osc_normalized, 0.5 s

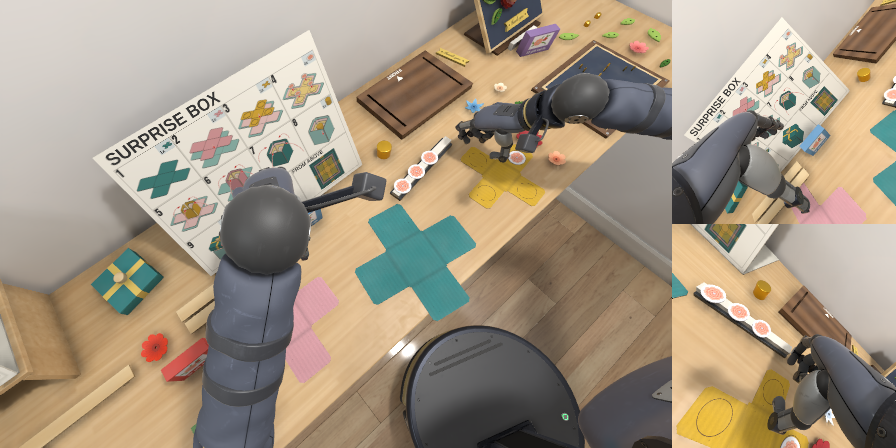R 579 -71 44, -4 -2 -100, 90 44 -5, 31, tips 15 15 107, 16 79 108, 6 44 74, -10 40 66, -21 39 59. L 492 362 216, 0 0 -100, -100 0 0, 96, tips 15 12 123, 21 -106 124, 4 -106 125, -13 -107 122, -28 -104 102. Base. Camera 263 346 653, 40 -9 -91, -36 -93 -6

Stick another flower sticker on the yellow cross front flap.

[0.242, 0.522, -0.116, 0.017, -0.055, 0.000, 0.33, 0.000, 0.000, 0.000, 0.000, 0.000, 0.000, 0.000, 0.000, 0.000, 0.000, 0.000, 0.000, 0.000, 0.000, 0.000, 0.000, 0.000, 0.000, 0.000, 0.000, 0.000, -1.00, 0.000, 0.000, 0.000, 0.000, 0.000, 0.000, 0.000, 0.000, 0.000, 0.000, 0.000, 0.000, 0.000, 0.000, 0.000, 0.000, 0.000, 0.000]
